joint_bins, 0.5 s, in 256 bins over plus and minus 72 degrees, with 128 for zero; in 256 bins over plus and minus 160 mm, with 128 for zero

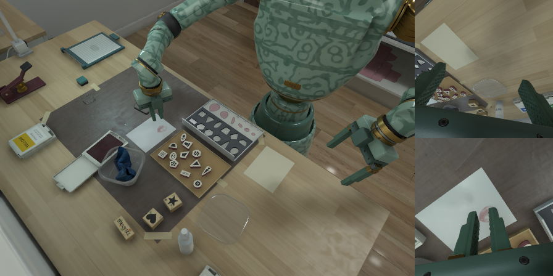R joints 36 51 -26 102 102 -127 17, 468 -369 50, 1 1 -100, -80 59 0, 15. L joints 81 61 -71 123 108 -85 24, 467 196 177, 21 -36 -91, 86 50 0, 100. Torso joints 271. Base. Camera 951 60 753, -54 -26 -80, -46 89 2

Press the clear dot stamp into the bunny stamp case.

141 121 138 84 113 136 82 35 128 128 128 128 128 128 128 232 127 128 128 128
